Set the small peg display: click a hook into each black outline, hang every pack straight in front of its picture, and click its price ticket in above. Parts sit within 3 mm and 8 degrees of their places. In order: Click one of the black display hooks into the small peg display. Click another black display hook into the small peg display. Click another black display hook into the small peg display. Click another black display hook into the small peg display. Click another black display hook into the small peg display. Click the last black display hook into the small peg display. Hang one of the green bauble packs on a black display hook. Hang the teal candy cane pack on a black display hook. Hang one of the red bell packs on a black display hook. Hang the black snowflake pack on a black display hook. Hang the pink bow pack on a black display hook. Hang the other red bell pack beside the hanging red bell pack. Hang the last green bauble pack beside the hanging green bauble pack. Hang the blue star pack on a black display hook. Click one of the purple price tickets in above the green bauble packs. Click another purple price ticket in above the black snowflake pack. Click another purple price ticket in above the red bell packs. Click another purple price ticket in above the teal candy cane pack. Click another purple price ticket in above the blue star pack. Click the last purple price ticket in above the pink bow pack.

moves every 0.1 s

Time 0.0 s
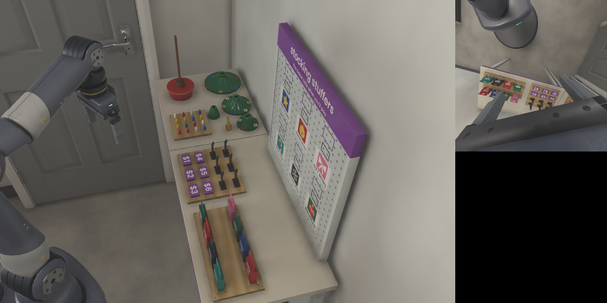C545 R425680449500600500427500568110e388632374

R500500499
B501503496
B505511487
B510522475
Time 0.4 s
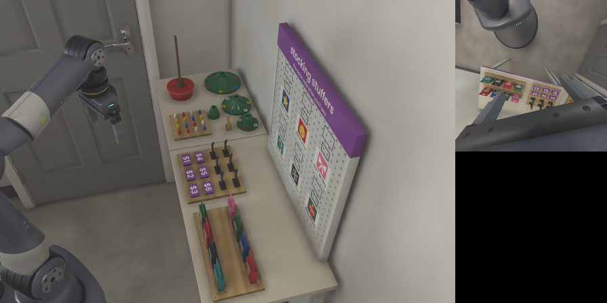C545 R426680450500600500428500570110e387632375

R500500502 B516532463
B520541452
B523547444
R500500501 B526553437
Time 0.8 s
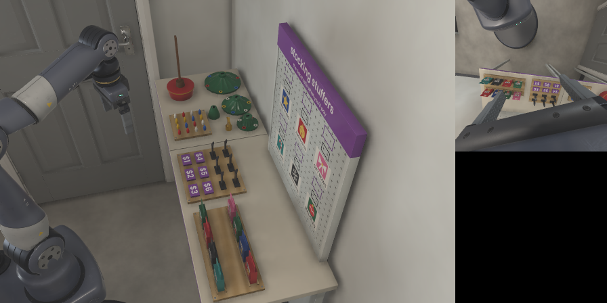C545 R431680461500600500440500580110e383632391

B529556432
B530557431
B530557431
B528554435
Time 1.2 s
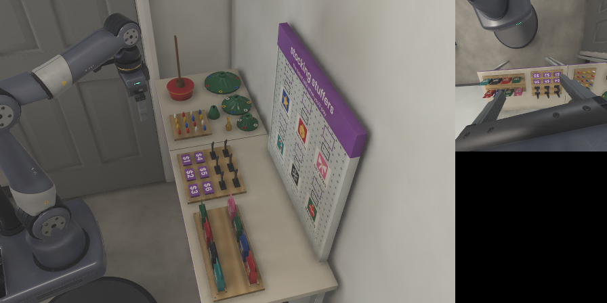C545 R443680475500600500458500591110e380632416

B525550440
B522544447
B517535458
B513527468
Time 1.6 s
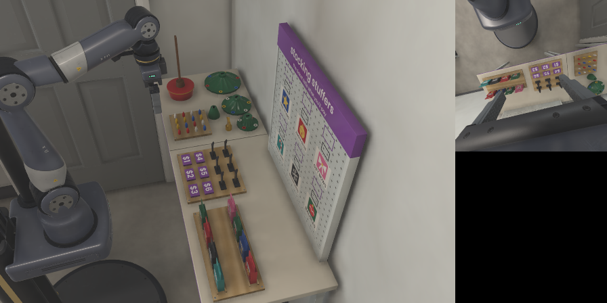C545 R452680483500600500472500596110e382632436

B508517480
hold
hold
hold
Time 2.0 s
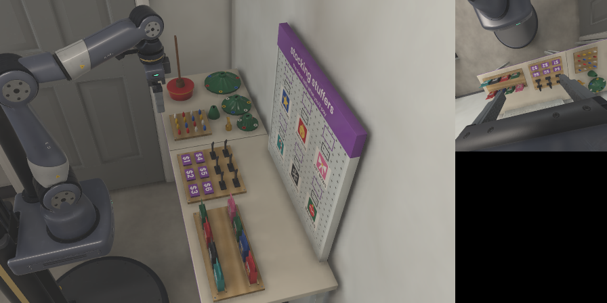C545 R454680483500600500474500597110e383632440

hold
hold
hold
hold
R502505503500500500460
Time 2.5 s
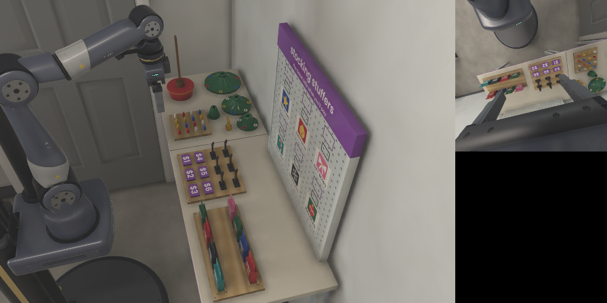C545 R454680484500600500474500597110e383632440

R506512507501500499460
R510522513501500499460
R514531518500500500460
R516538523499500502460
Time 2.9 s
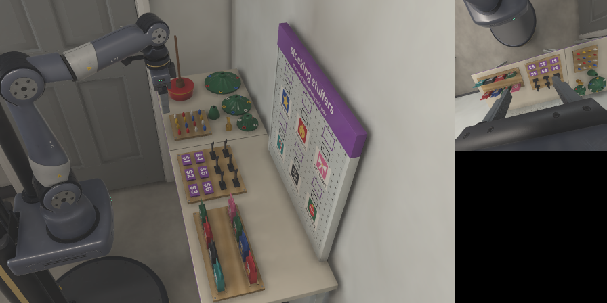C545 R457687488501600500474500597083e387632443

R517542525498500503465
R517541525498499503500
R518542524498499503500
R518542524499499502500
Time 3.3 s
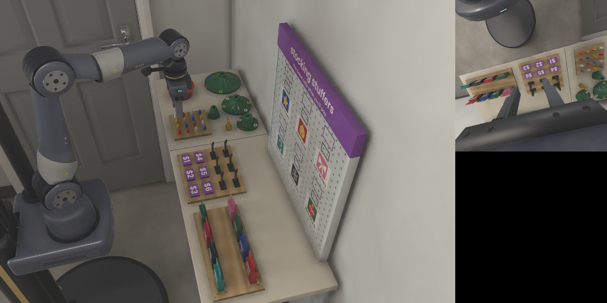C545 R465707501496600496473502596043e401635453

R517542524499499502500
R517541524499500502500
R517541524499500501500
R517543525
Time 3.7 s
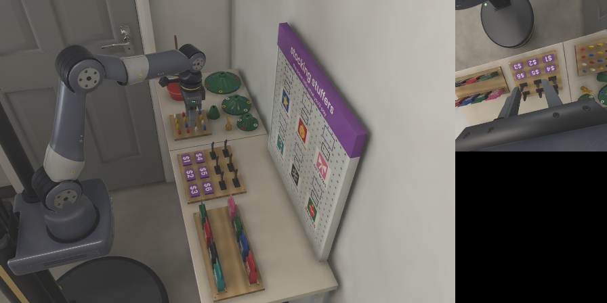C545 R473726512493600494472504596044e414642465

R517542524
R518543524
R517542524501501499500
R517543524502501498500
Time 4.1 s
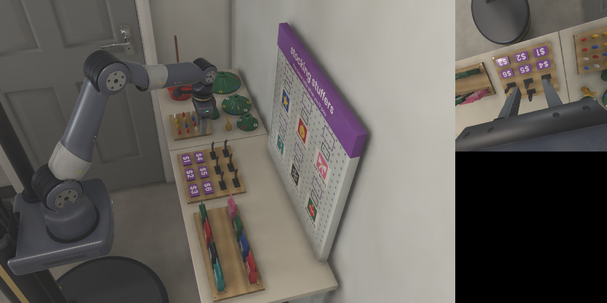C545 R481745523493600494473504596044e426653477

R516542523502501497500
R514540520503501496500
R513537517504502496500
R509526511503502496500
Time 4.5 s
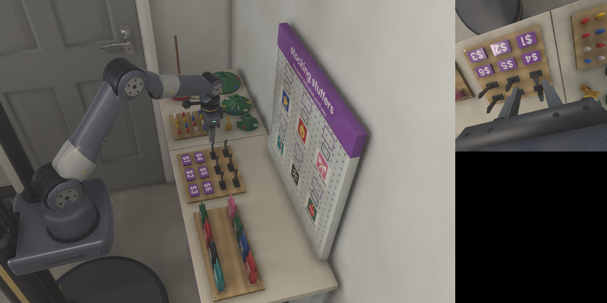C545 R487761531497600497474502597044e433664485

R505516506502501497500
R501507503
R500501500
hold
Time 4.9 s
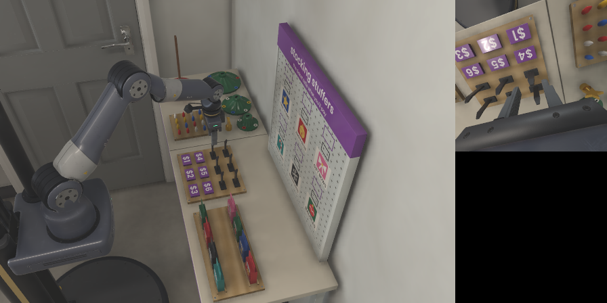C545 R489768534500600500476500597044e435666487

hold
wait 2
R499498497
hold
hold
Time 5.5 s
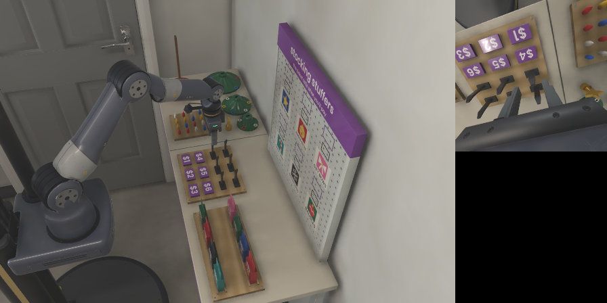C545 R489768534500600500476500597044e434666486

R499499499
hold
R499500499501500500482
R499505499
R500513499500501500500
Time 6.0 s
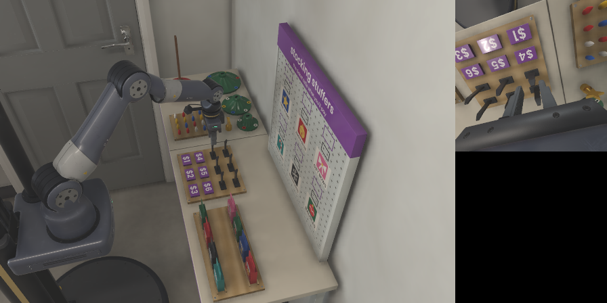C545 R489769534500600500476500597028e435666486

R500527500
R500537501
R499538500
R499531500
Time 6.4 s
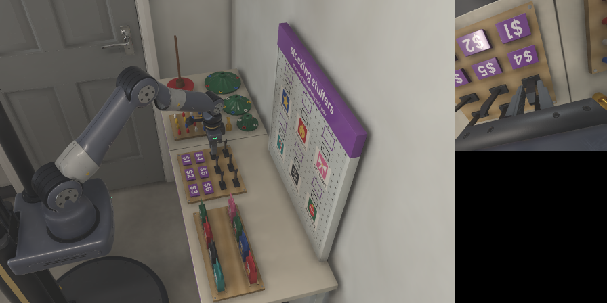C545 R489785534500600500476500597026e438673490

R499521499
R499511499
R499504499
hold
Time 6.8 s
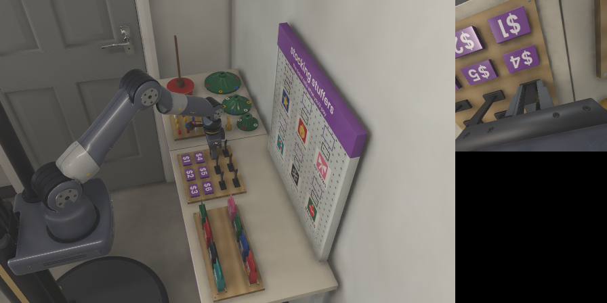C545 R489789535500600500476500597026e440677492

hold
R499500499500500500474
hold
hold
hold
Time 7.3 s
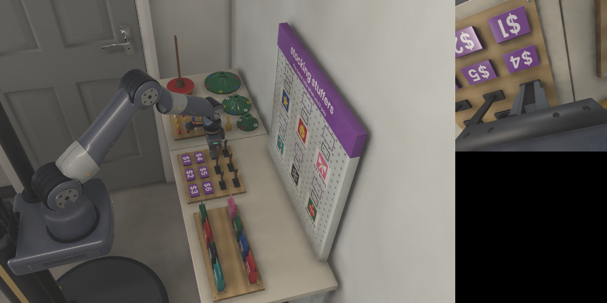C545 R489789535500600500476500597015e440677492

R499499499
R499495499
R499489499
R500481499502499499500
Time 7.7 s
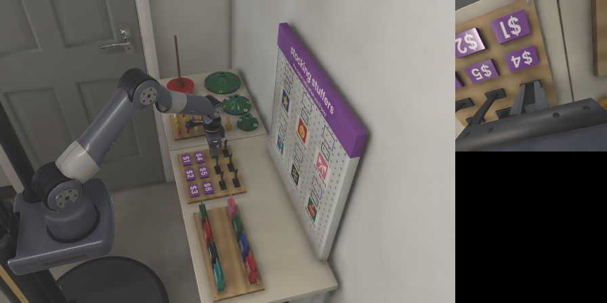C545 R489786535500600500476500597015e439675491

R501475499504499497500
R504472499508498495500
R507473499511497493500
R512471498513496490500
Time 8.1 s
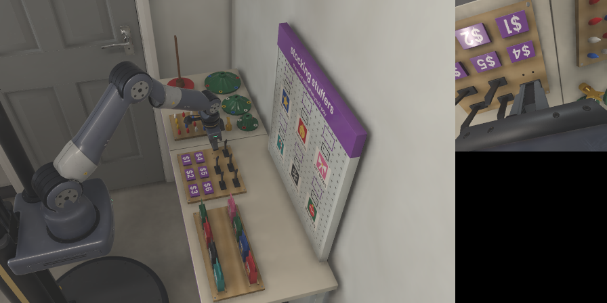C545 R492775535508599513472490596015e436666486

R515469496514497487500
R517466494513498486500
R520463493512499485500
R522461493511500484500
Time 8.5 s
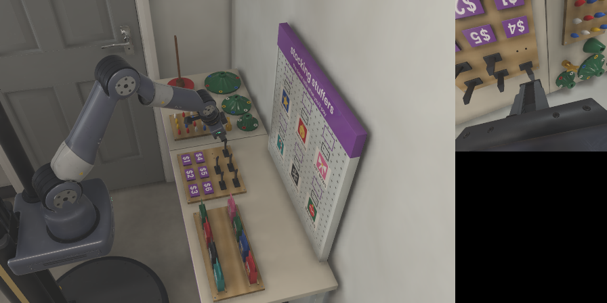C545 R500760533529590532466478592015e430655476

R523459492510501483500
R523460491509501483500
R524459490509502483500
R525458490508502482500
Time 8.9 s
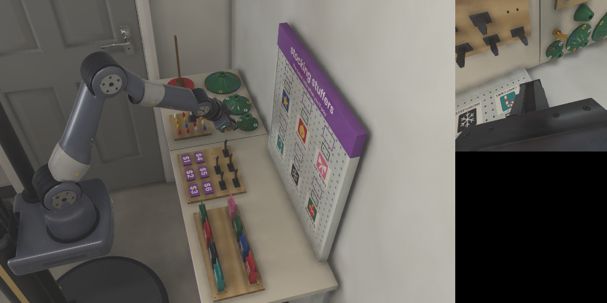C545 R510742529551575543462475589015e425648468

R525458489507503482500
R525459489506504482500
R526458489505504482500
R525460489504504481500
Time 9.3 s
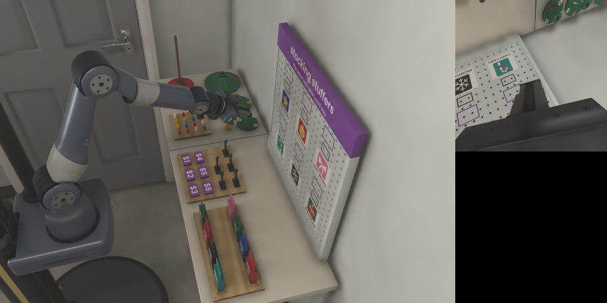C545 R520727525569557545460478589015e421644463

R525461490504504481500
R524463490503505482500
R523464489502506482500
R522467489501507482500
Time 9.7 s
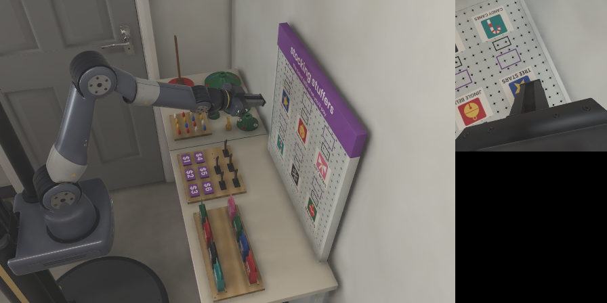C545 R531710521585534541462485591015e420644462

R521469491500508482500
R520473492500508482500
R518478494499508483500
R516484496498508485500
